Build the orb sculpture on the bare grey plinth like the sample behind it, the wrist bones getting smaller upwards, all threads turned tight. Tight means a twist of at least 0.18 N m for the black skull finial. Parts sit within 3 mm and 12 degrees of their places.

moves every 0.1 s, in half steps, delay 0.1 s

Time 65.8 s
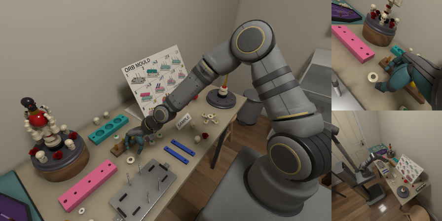C540 R469636351487595472410500543026t513513605i513566605m506536563e553533349

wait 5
R502498500
hold
R502498502
hold
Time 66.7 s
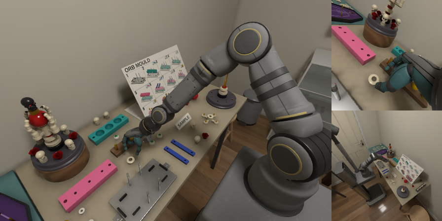C540 R468636350486595472410500543026t513513605i513566605m506536563e552534349

hold
hold
R497512494t500497500i500502500
R494528487i500503500
R493544483
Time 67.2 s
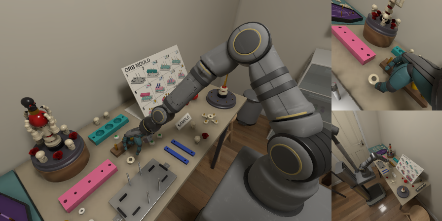C540 R468637350486595472410500543027t513512605i513567605m506536563e552535349

R493554483500500498500
R494552489
R497544494
R499528496
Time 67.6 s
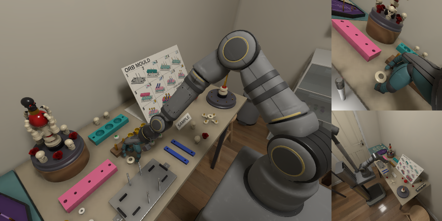C540 R467645347487595472410500543030t513510605i513569605m506536563e547539350

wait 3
R500500502
hold
Rt500506500i500494500
Rt500512500i500489500
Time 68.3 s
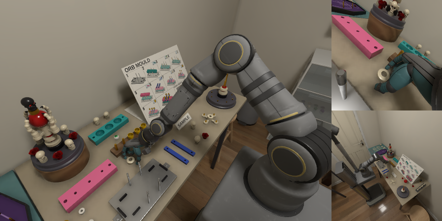C540 R467648347487595472410500543030t513510605i513569605m506536563e545541351

Rt500512500i500488500
Rt500503500i500497500
Rt500506498i501493498m500500498
R500500500t500507498m500500497
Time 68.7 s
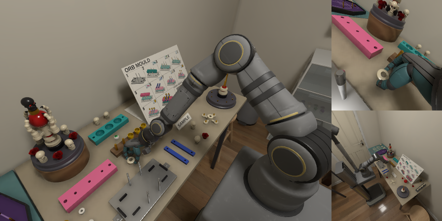C540 R467647347487595472410500543017t513519605i512560606m506536563e545541351

R502486502t500509498i501492498
R505462503m500500497
R519432517500504500500t501507499m500500497
R542406538498508500500
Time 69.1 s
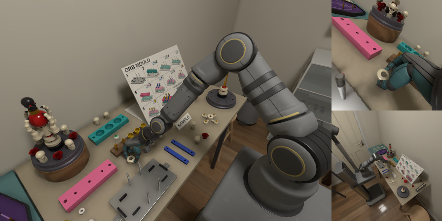C540 R467645347487595472410500543015t513520604i513559605m506536559e546540351

R566388561498514500500m500500497
R585376576500516500500t501508499
R594370583500518500500t500510498i501491498m500500497
R598368586500520500500t500512498i501489498
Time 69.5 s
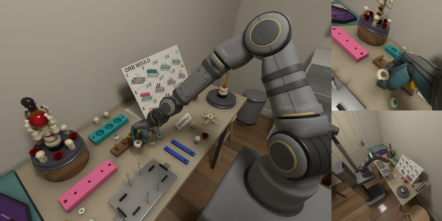C540 R477627356485595473413500549015t513520604i513559605m506536556e559529348

R605372591500522500500t501513497i502488497
R610378596500524500500t501514496i502486496m500501499
R617390601500526500500t501516496i502484496m500501499
R622402607498528500500
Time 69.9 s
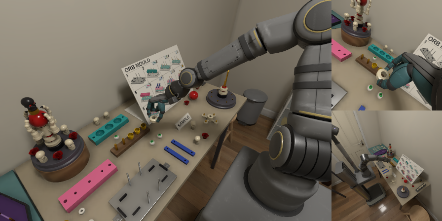C540 R493608371482595475420500559015t513521604i513558605m506537554e580521340

R627418614498532500500m500501499
R631434617498536498500
R636452621500538498500
R638468622500540498500
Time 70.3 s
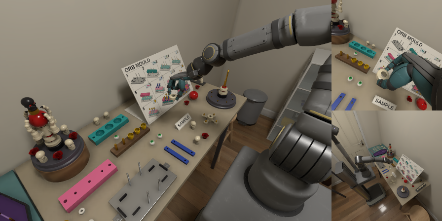C540 R513595388478595478431500572015t513521604i512558605m506538553e592518332

R640482624500540500500
R643492626500542500500t501510497i502489497
R643498626500542500500t500509498i501491498
R643500626502544500500t500507498i501493498
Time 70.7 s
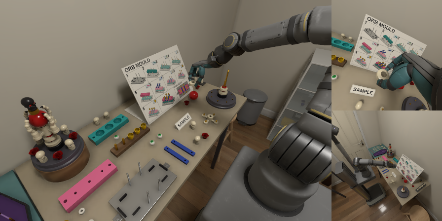C540 R534592408473595483449500586015t513520604i513558605m506538553e598520330

R640500624502544498500t500509498i501491498
R640500624502544498500t501511498i502489498
R640500624500544498500t501513497i502488497
R640502624500544500500t501515496i502486496e517548556
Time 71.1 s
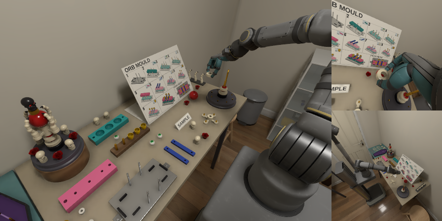C540 R556591428470595490470500595016t513520604i513559605m506538553e601524335

R636504621500544500500t501516496i502484496e513554559
R626508612502544498500i502485496
R606512595502542498500
R578514573502540498500
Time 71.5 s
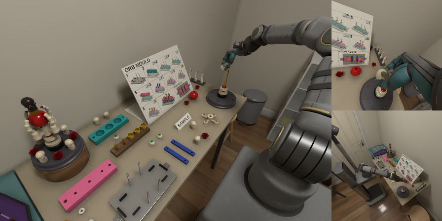C540 R578592446469595497493501600015t513520604i513558605m506538553e603531344

R550514549502532498500
hold
hold
Rt501511497i501490497
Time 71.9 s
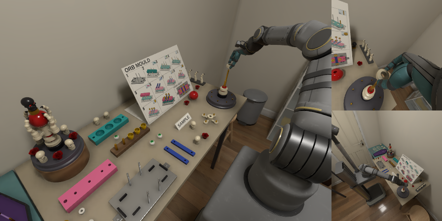C540 R586594454469595502509501600015t513520604i513558605m506538553e601536350

Rt500506499i500494499
hold
Rt501507499
Rm500500501
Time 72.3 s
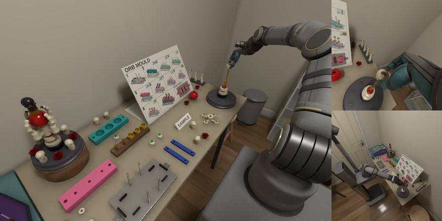C540 R586594454470595503510500600016t513520604i513559605m506538553e601536350

hold
R498500500
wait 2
R498504498
R500508498
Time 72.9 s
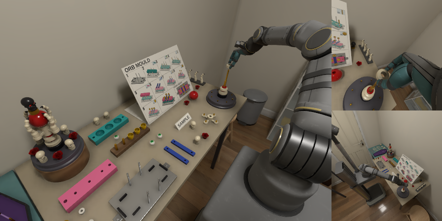C540 R586594454470595503510500600016t513520605i512559605m506538554e601536350

R500518498498500500500
R500530498
R500546500
R498562500
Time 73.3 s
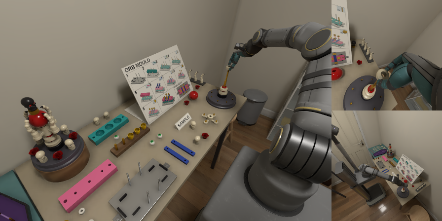C540 R586597454469595502510501600016t513520605i512559605m506538554e601536350

R498578500
R498592500
R500598498
R500594500t499506498
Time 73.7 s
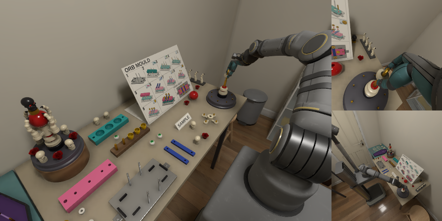C540 R586610454469595502510501600016t513520605i512559605m506538554e602540352

R498578498
R498560500
R498536500
hold
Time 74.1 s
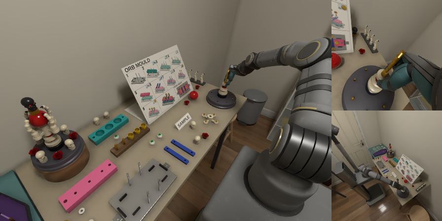C540 R586622454469595502510501600016t512520604i512559605m506538554e604545355

hold
hold
Rt501505499i501495499
Rt500502500i500498500
Rt500499500i500501500
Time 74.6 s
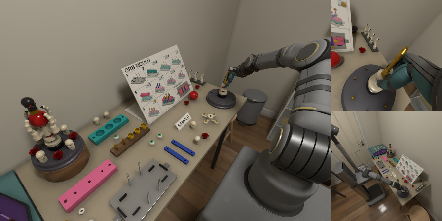C540 R586623454469595502510501600016t513520604i513559605m506538554e604546356

Rt500499500i500501500
Rt500498500i500502500
Rt500498500i500503500
Rt500494500i500506500m500500501
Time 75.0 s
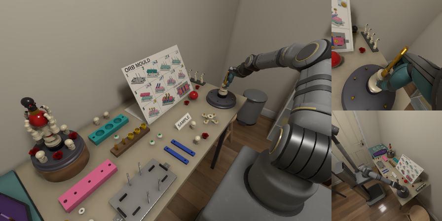C540 R586623454469595502510501600019t512518604i512561606m506538554e604546356

Rt500493500i500507500m500499504
Rm500500505
Rm500500505
Rm500500504
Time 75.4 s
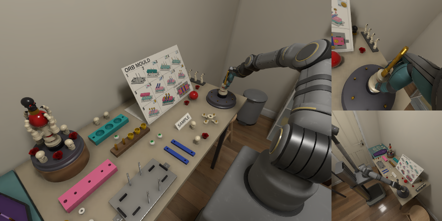C540 R586623454469595502510501600029t512511604i512568606m506538558e604546356

Rm500499504
R502496500
R514484498
R526464496
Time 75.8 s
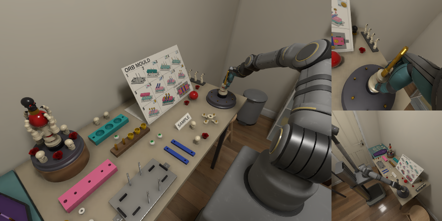C540 R587623454469595502510501600029t512511604i512568606m506537562e604546356

R528428496
R522394497
R508362499500498498500e493450469
R493342497499498496500e481446470
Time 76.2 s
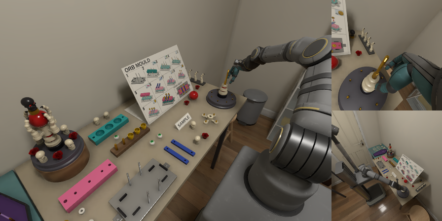C540 R591612454469595502510501600029t512511604i512568606m506537562e605543353

R477332495499496492500e469446472
R456332493500494490500
R425344489500492486500
R398368483499490482500
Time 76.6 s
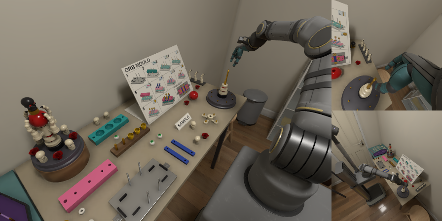C540 R587586453473596501508501600029t512511604i512568606m506537562e601534348

R367416476499486478500
R348468473500486476500
R346530473500486476500
R359576475501488478500
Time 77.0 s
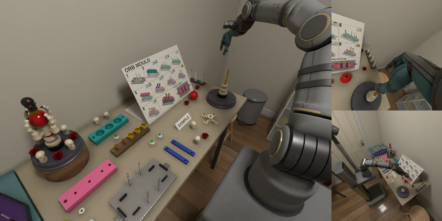C540 R568574449485599500501500600029t512511604i512568606m506537562e590527346

R381616478501488482500
R402638483500490486500
R423654486500492490500e460526532
R437664487e459536539
